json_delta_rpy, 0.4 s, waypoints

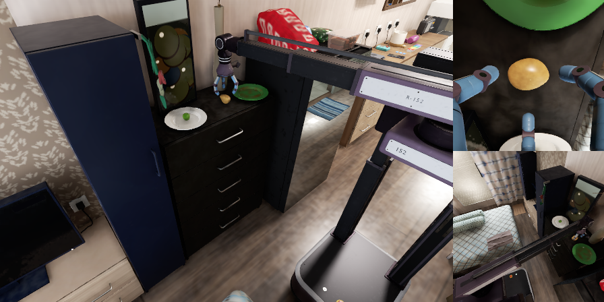R 193 -914 1107, 0 0 -100, 50 87 0, 82, tips 0 -49 147, 43 24 147, -43 24 146. Camera 980 62 1719, -49 -60 -64, -77 63 -1

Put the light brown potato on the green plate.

{"arm": {"position": {"x": -0.7, "y": -0.5, "z": -52.9}, "rotation": {"roll": 0.0, "pitch": 0.1, "yaw": 0.0}, "thumb": {"thumb_x": 0.0, "thumb_y": -0.3, "thumb_z": 0.0}, "index": {"index_x": 0.4, "index_y": 0.1, "index_z": 0.0}, "middle": {"middle_x": -0.4, "middle_y": 0.1, "middle_z": 0.0}}}
